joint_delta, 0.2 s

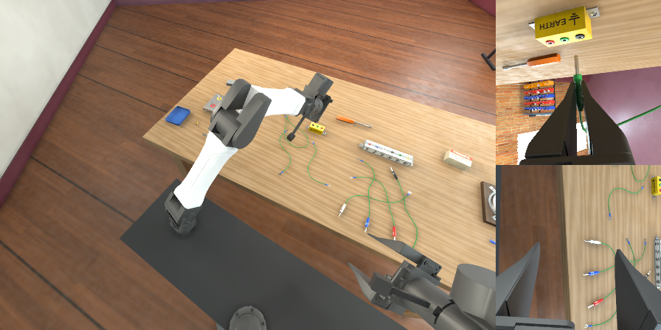R joints 29 -56 145 48 77 119, 213 -127 213, 46 52 -72, 86 -6 50, 75. L joints 16 47 73 8 95 4, 661 142 91, 78 -14 -61, 16 99 -1, 7. Camera 12 38 692, 44 29 -85, 55 -84 0

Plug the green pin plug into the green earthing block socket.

L510526485469511500493
